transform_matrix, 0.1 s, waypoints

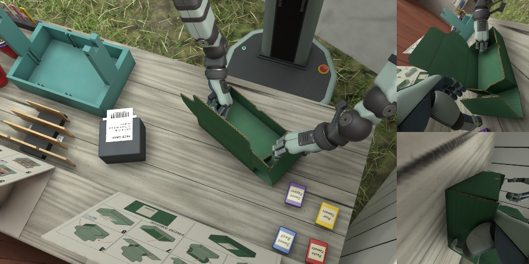R 498 -93 21, 64 -34 -69, 41 91 -7, 15, tips 13 24 103, 19 51 105, 5 53 105, -10 40 52. L 566 159 115, 15 -6 -99, -29 95 -11, 53, tips 13 -6 105, 18 -72 105, 4 -73 105, -11 -74 102. Base. Camera 920 149 1111, -30 -22 -93, -36 93 -10
right matrix: -0.651 0.408 0.640 0.498 0.234 0.910 -0.342 -0.093 -0.722 -0.073 -0.688 0.021; gripper: 0.015; thumb: 0.013 0.024 0.103; index: 0.019 0.051 0.105; middle: 0.005 0.053 0.105; ring: -0.010 0.040 0.052
left matrix: -0.945 -0.293 0.148 0.566 -0.305 0.950 -0.065 0.159 -0.122 -0.107 -0.987 0.115; gripper: 0.053; thumb: 0.013 -0.006 0.105; index: 0.018 -0.072 0.105; middle: 0.004 -0.073 0.105; ring: -0.011 -0.074 0.102
base: 0.000 0.000 0.000

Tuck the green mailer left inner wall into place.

right matrix: -0.631 0.409 0.660 0.498 0.213 0.909 -0.359 -0.095 -0.746 -0.086 -0.660 0.014; gripper: 0.001; thumb: 0.013 0.030 0.103; index: 0.019 0.051 0.106; middle: 0.004 0.054 0.105; ring: -0.009 0.039 0.051
left matrix: -0.997 -0.004 0.072 0.567 -0.017 0.983 -0.180 0.160 -0.070 -0.181 -0.981 0.102; gripper: 0.054; index: 0.018 -0.073 0.105; middle: 0.004 -0.072 0.105
base: 0.000 0.000 0.001
